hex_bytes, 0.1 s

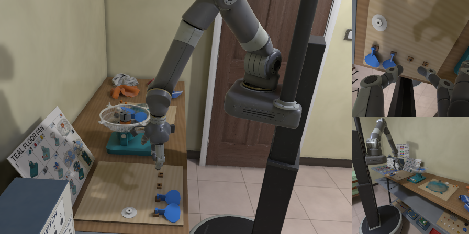R -39 657 1007, -1 100 4, -27 -4 96, 36, tips 0 -31 176, 30 124 158, 0 29 178, -30 123 158. Base. Camera 805, 2 42 91, 100 -6 0

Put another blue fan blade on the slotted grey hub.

7CD7238B48047F58DAC3C800800800800800800800800800800800800800800800
